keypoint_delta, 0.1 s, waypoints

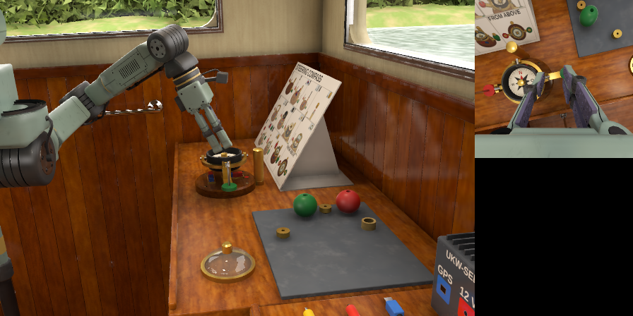R -49 295 1025, 43 90 -3, -11 2 -99, 33. Base. Camera 1266, -1 32 95, 100 4 0

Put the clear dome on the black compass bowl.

R493513419517490502517491501 B500500500
